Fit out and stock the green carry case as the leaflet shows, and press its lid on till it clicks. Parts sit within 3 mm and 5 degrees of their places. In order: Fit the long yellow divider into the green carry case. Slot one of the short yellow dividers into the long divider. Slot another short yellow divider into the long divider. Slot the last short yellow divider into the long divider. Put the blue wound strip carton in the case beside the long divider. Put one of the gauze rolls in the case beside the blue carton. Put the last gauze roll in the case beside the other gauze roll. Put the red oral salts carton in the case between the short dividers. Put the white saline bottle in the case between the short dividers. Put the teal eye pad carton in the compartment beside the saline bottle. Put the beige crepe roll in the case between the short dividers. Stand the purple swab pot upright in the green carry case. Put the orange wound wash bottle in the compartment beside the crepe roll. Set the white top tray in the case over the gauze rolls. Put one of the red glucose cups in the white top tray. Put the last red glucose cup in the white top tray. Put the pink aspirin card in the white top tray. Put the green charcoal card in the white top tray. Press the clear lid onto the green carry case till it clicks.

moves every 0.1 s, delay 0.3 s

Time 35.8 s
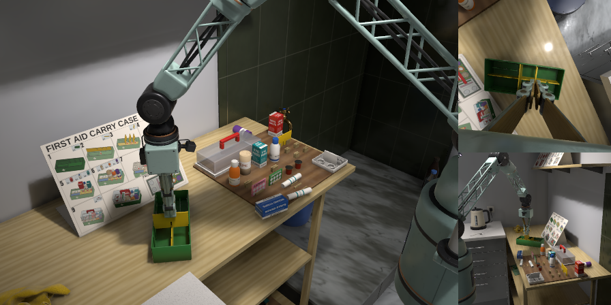C532 R456685466500600500512500401002e535514461

R500506501
hold
R500501500
hold
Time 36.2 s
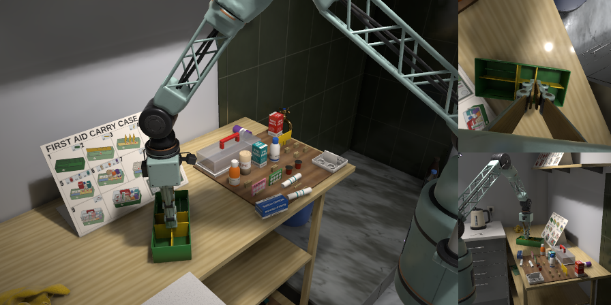C532 R456695466501600500512500401002e531520461

R500501500500500500510
R500501500500500500506
hold
hold
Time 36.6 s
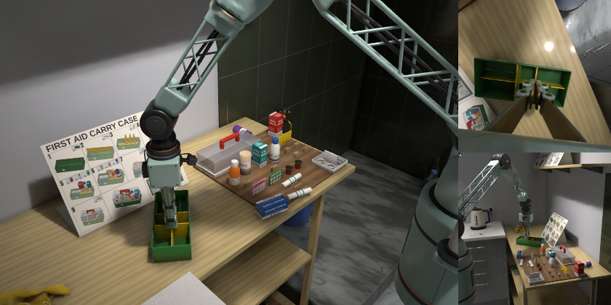C532 R456695467500600500512500401002e531520461

R500498500
R500491500
R501482501500500500515
R503468504500499500500
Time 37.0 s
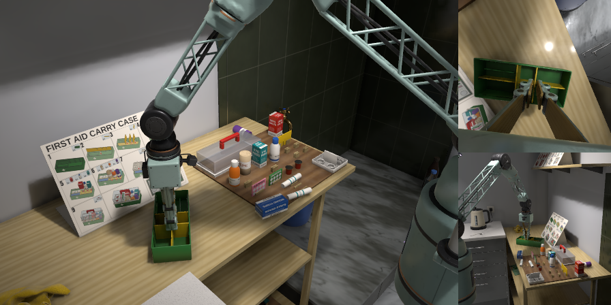C532 R456695467500600500512500401012e530520461

R507460511
R518463524500497500500
R528476538500495500500
R535489547500493499500
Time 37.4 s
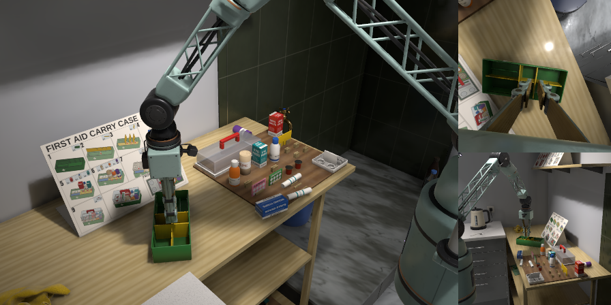C532 R456685468500600500513500401025e534515461

R537496550500493498500
R538500551500493498500
R539500553501493499500
R538499552501493499500
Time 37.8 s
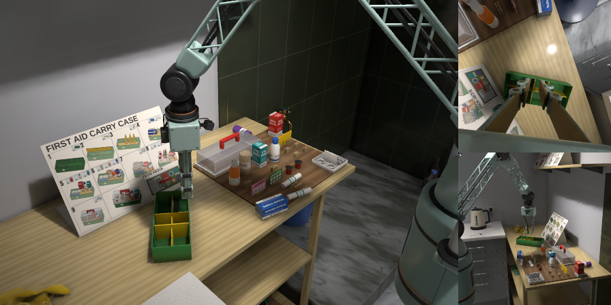C532 R468676484499600500521500402027e546504469

R538500551501493498500
R538501552501494498500
R539500552501494498500
R538500552501493499500
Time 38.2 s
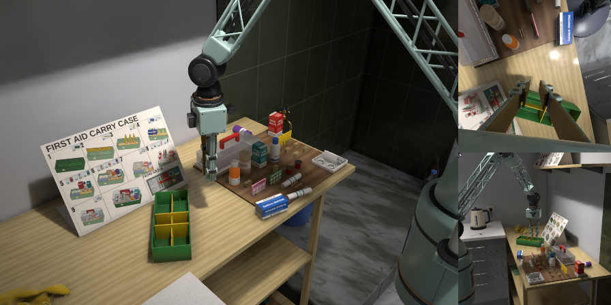C532 R484676507498600499531499405027e554499483

R538501552502493499500
R539501552502493498500
R538500551502493498500
R538500552502493499500
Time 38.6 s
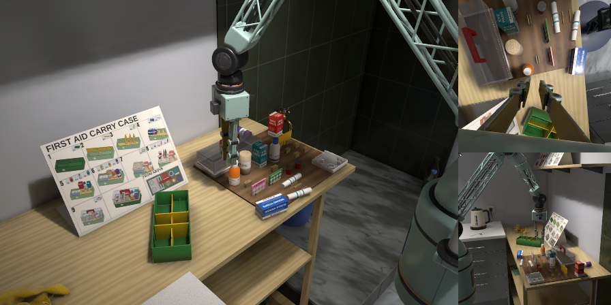C532 R500676529499600498540499409027e563497497

R538500552502493499500
R539500552501494498500
R538501552501494498500
R538501552502493499500
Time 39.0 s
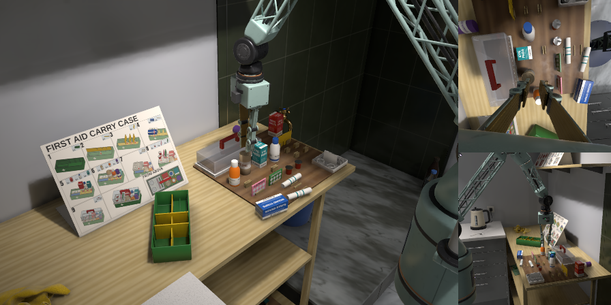C532 R514676549499600499549500413027e572496511

R538500552502493499500
R538500552502493499500
R538501552502493498500
R537504550502494498500
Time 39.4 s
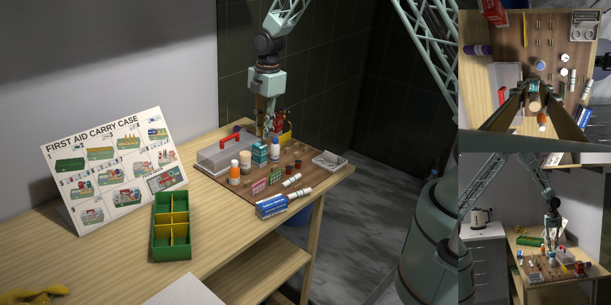C532 R532676574499600498558499419027e582496524

R534506547502494499500
R527513537502495499500
R519518526502497499500
R509519513
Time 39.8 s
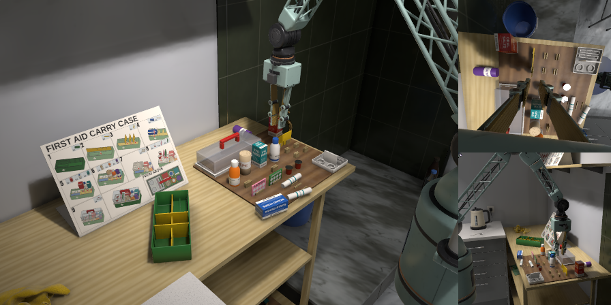C532 R548677595499600498566499425027e592499537

R503514505
R500509500
R499506500502500499500
R499503500
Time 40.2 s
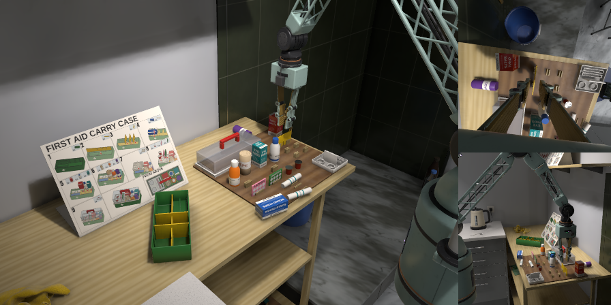C532 R555683605499600498569499428027e595504547

R500501500
hold
R500501500
hold
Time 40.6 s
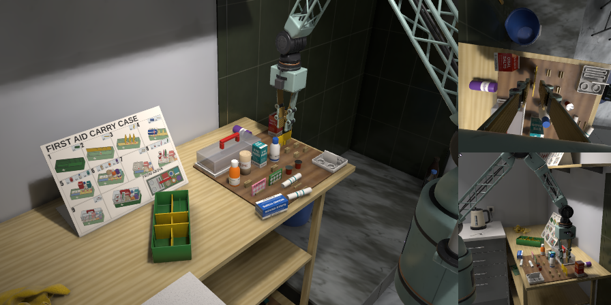C532 R554685605500600500569500428027e594506547

hold
hold
R499505499
R499511499
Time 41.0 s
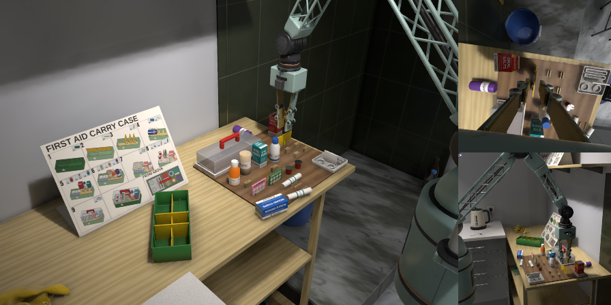C532 R555686605500600500569500428027e593506547

R499517499
R500519499
R500516500
R500510500500500500473
hold
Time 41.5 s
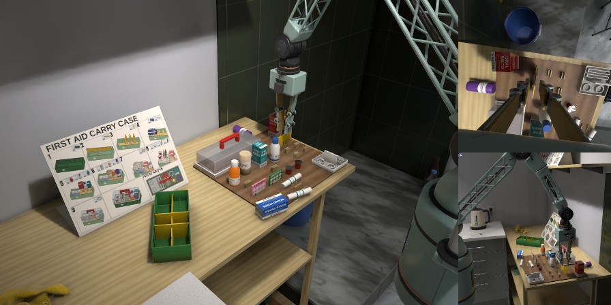C532 R554690605500600500569500428027e592508549

hold
R500500500
hold
hold
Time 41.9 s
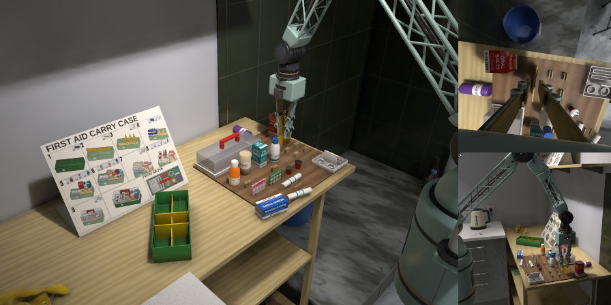C532 R554695605500600500569500428017e590511551

R500499500
R500492500
R500481500
R499462499
R498449497
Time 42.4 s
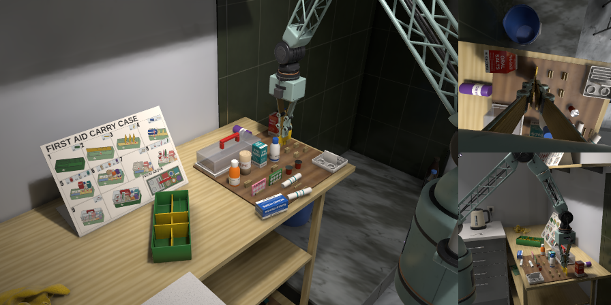C532 R554695605500600500569500428002e590511551

R492446487499501500500
R484453476499503499500
R474468462499505499500
R467483452499506499500
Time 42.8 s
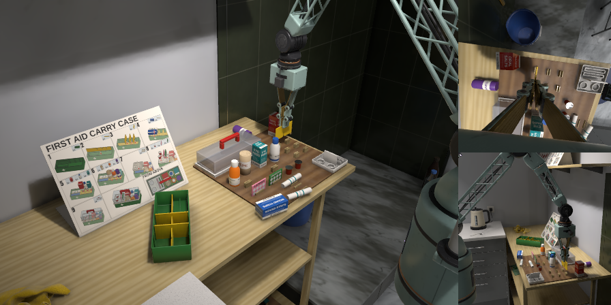C532 R554680604500600501569501428002e595502544

R464495447499506500500
R463499445498506500500
R463500445498507501500
R463501445498507501500
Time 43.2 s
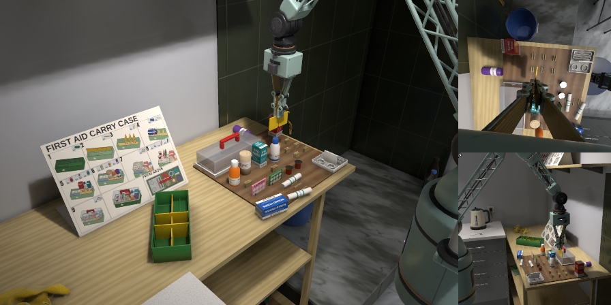C532 R544666589500600502564501423002e594492528

R463500445498506501500
R463500445498506501500
R463501445497507501500
R463501445497507501500
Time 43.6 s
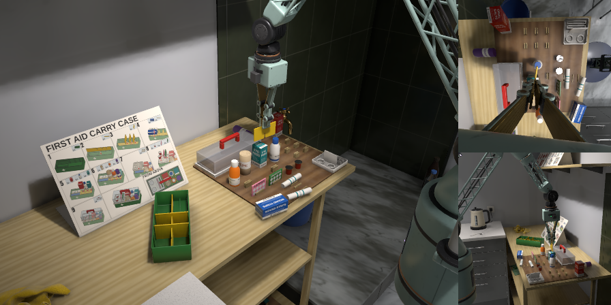C532 R529665566501600502556501417002e585490515

R463501445498506501500
R463500445498506501500
R463500444498507502500
R463501445498507501500
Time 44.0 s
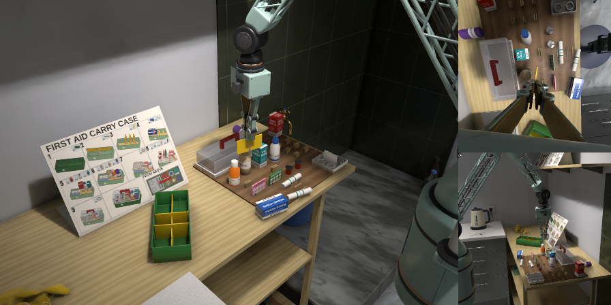C532 R514665543501600502547501412002e576489502

R463501445498506501500
R463501445498506501500
R463501444498507502500
R463501444498507502500
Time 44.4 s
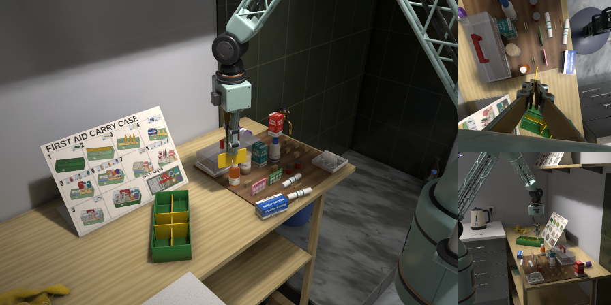C532 R499665519501600502538501408002e568490488

R463500445498507501500
R462500445498506501500
R462501444498506501500
R463502445498507502500
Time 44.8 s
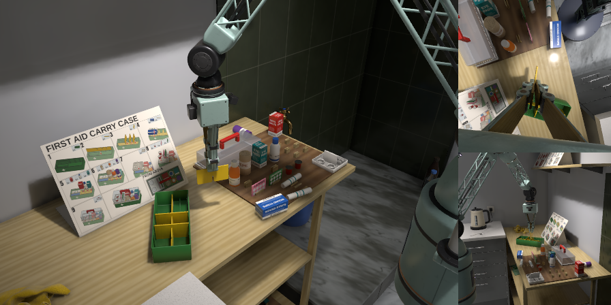C532 R483665495501600502529502404002e559493475

R465506447498507502500
R468512452498506502500
R475521464498504501500
R484527478498502501500
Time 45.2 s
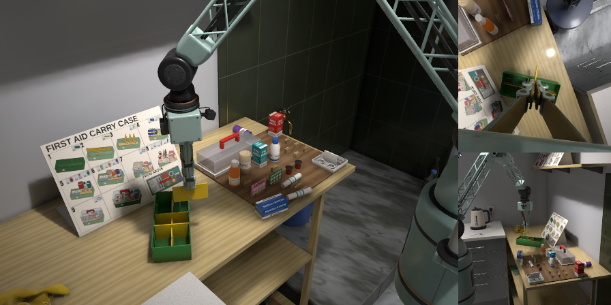C532 R468665472501600502519501402002e551498462

R492525490498501502500
R498517497
R501509500
R500506501
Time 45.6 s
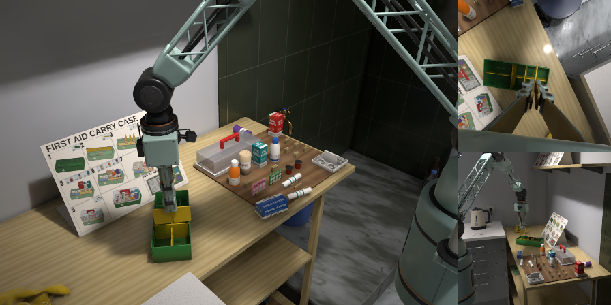C532 R458673456502600501513501401002e541507454

R500503500
R500502500
hold
hold
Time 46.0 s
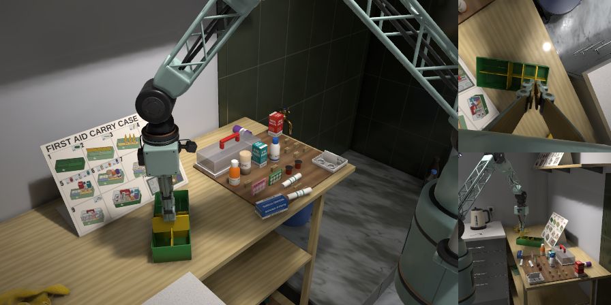C532 R457678455500600500512500401002e540509454

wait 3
R499506500
R499512500
R499518500
R500521500
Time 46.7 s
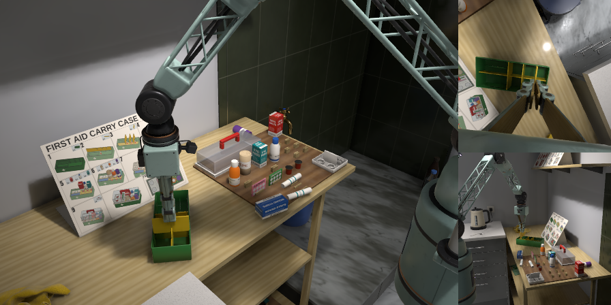C532 R457678455500600500512500401002e539509454

R501526500
R501529500
R501522500
R501516500
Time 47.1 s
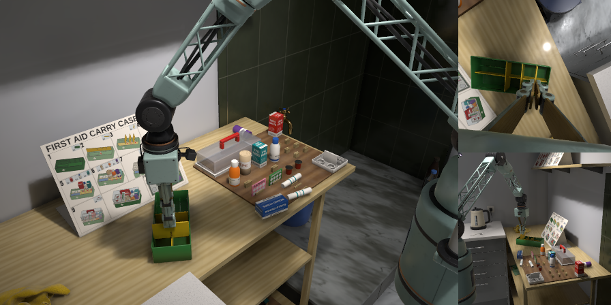C532 R457685455500600500512500401002e536513454

R501506500
hold
hold
R500501500500500500510
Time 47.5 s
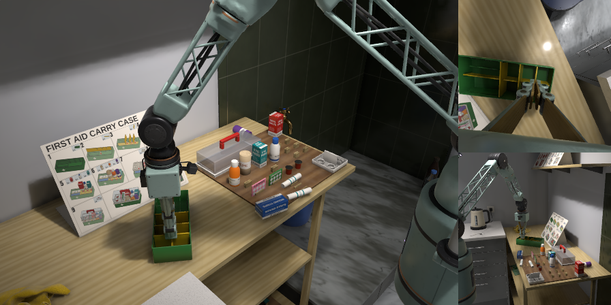C532 R457695455500600500512500401002e531519454

R500501500500500500506
hold
hold
hold
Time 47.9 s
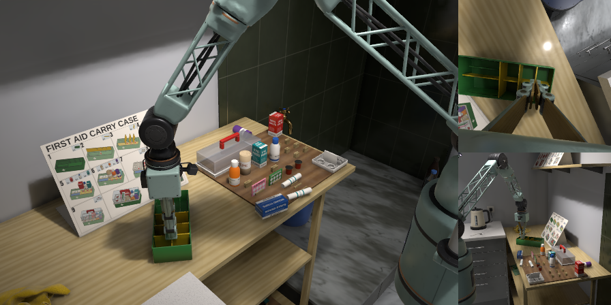C532 R457695455500600500512500401006e531519454

hold
R500499500
R500493500
R501486501500500500540
R506481503500499500540
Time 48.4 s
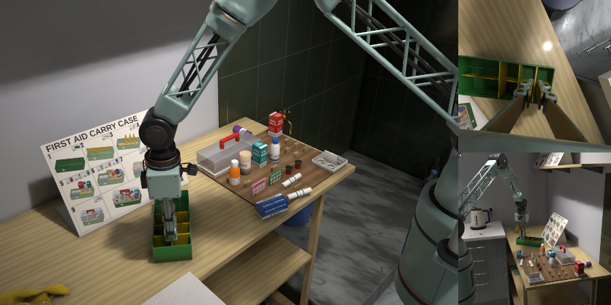C532 R457695455500600500512500401012e531519454

R514481507500498500540
R529485515500496500540
R542490523500494500540
R551494528500493499528
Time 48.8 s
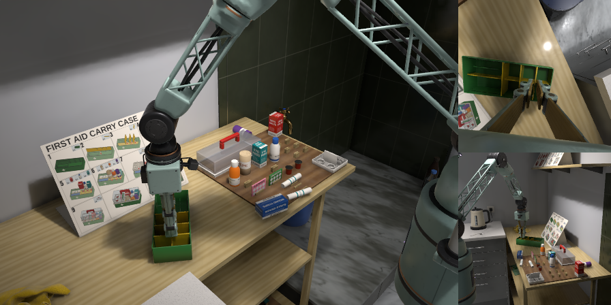C532 R458690456500600500513500401014e534515454

R554496530500492499500
R555497530500492498500
R555497530500492498500
R555497529501492498500
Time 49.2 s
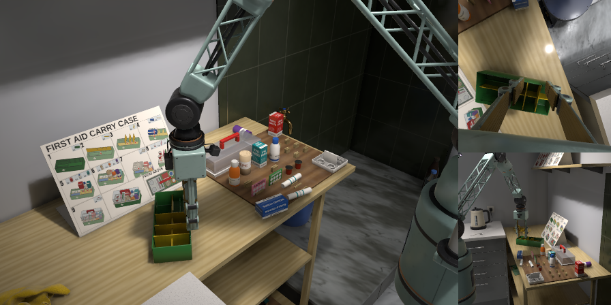C532 R474685465499600500521500402068e544505460

R556497529501492498500
R555497529501492497500
R554498530501493497500
R551498528501493498500
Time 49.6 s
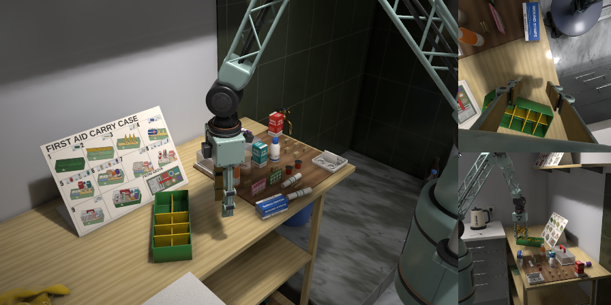C532 R497684478498600499533500406069e555496469

R548500525501493498500
R538503520501495497500
R528506515501496497500
R515509509
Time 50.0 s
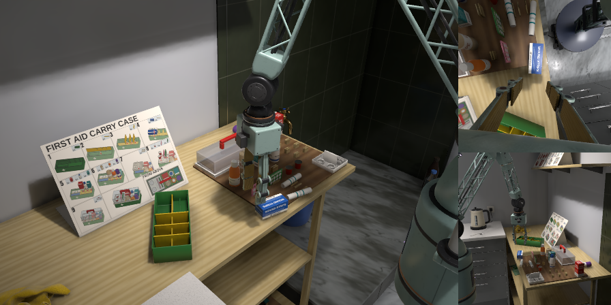C532 R520683491498600499543501410069e565489478

R506509503
R501508500
R500505500
R500503501
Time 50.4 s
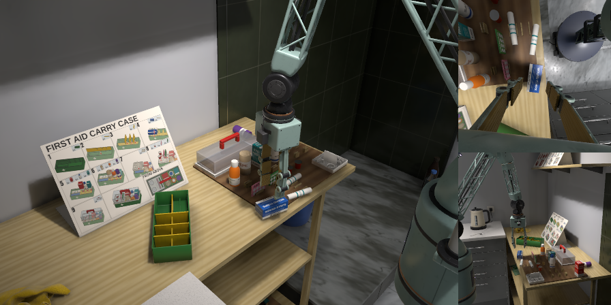C532 R533685497498600500549500413069e569488485

hold
R500501500
hold
hold
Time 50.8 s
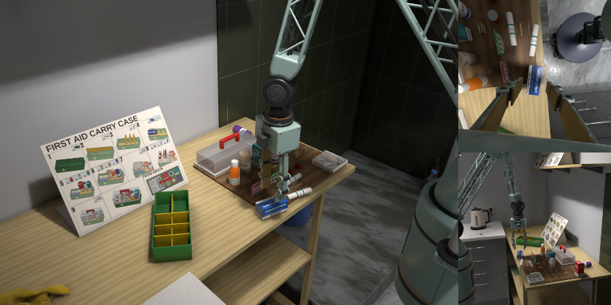C532 R533688498500600500549500413069e566490485

hold
hold
R500505501
R500511501
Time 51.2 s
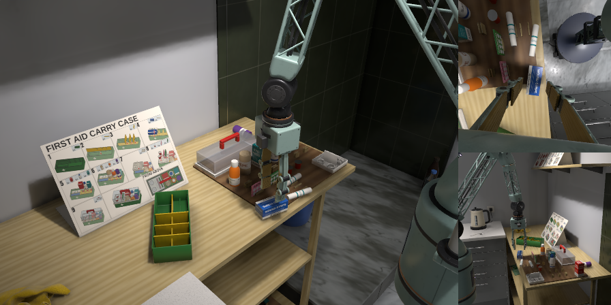C532 R533688498500600500549500413069e566491485

R500517501
R500519500
R500515500
R500510500500499500473
R501504500
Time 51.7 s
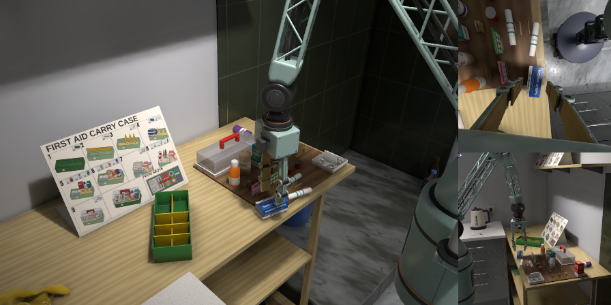C532 R533692498500600500549500413069e562494487

hold
hold
hold
hold
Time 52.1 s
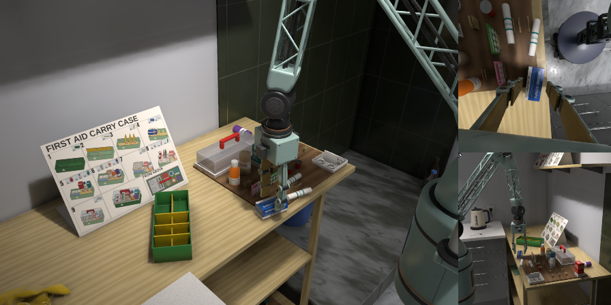C532 R533697498501600500550500413068e558497488

R500499500
R500493500
R498484500
R491476500500497500500
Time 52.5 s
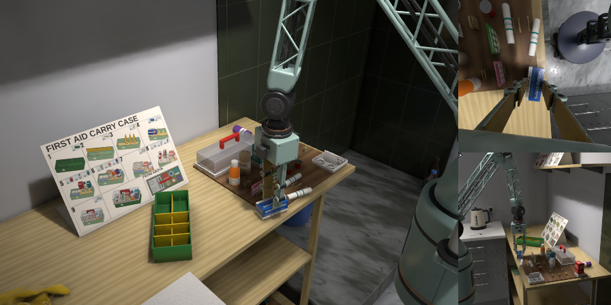C532 R533697498500600500550500413044e558497488

R481472499500493500500
R464476498500486500500
R449483498500480500500
R441490498500477500500
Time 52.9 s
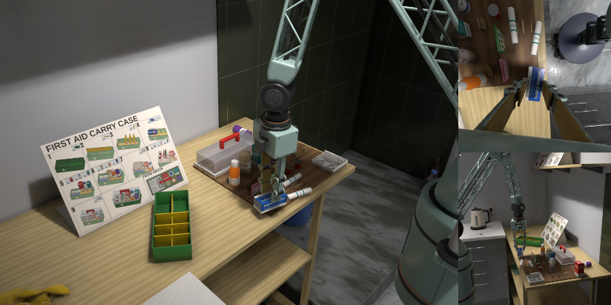C532 R531689498500600500552500415044e563493486

R440493497499477500500
R438494496499477501500
R438495497500477501500
R439495497500476502500
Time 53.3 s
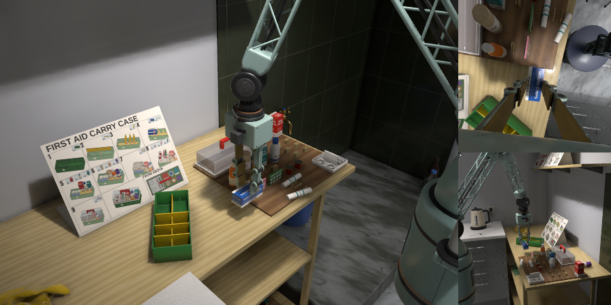C532 R510682497501600500574500433044e562492481

R439494497500476503500
R438495497500477503500
R439495497500477502500
R442496498500478502500
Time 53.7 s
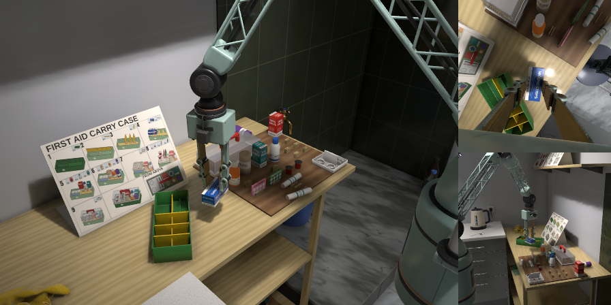C532 R484679495502600500593498463044e552500478

R446497497500480503500
R455500497500483503500
R466504499500487503500
R480507500500492503500
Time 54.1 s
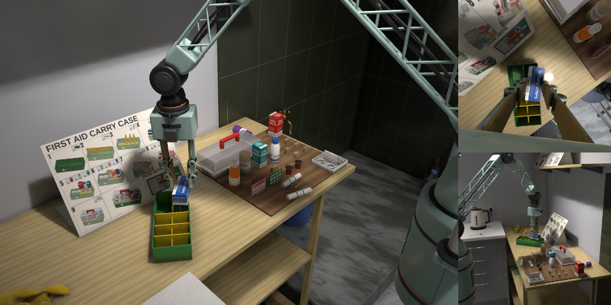C532 R459677493503600500600497495044e541509476

R491509500
R497507499
R499505500
R500503500500500501500
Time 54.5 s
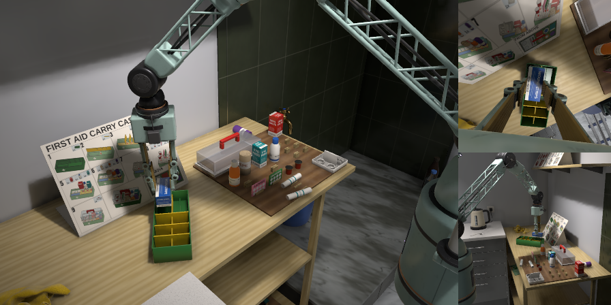C532 R446678493502600500599498512044e534518475

hold
R500501500
hold
hold
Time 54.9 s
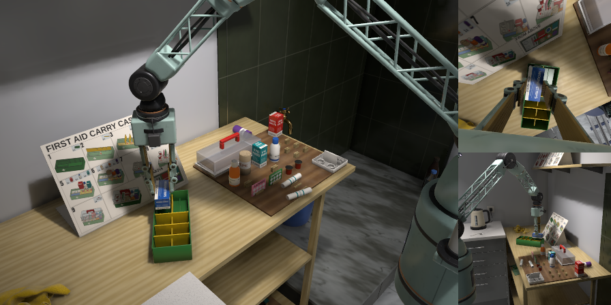C532 R446680493500600500599500512044e533519475

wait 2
R500504499
R500509499
R500513499
R500515500
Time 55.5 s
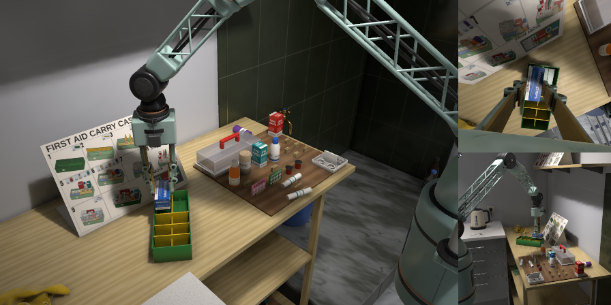C532 R446680493500600500599500512044e533519475

R500516501
R500517501
R500514501
R500510501
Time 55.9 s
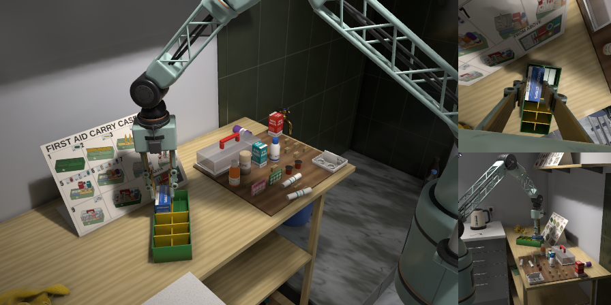C532 R446686492500600500599500512044e531521476

R500505500
R500501500
hold
hold
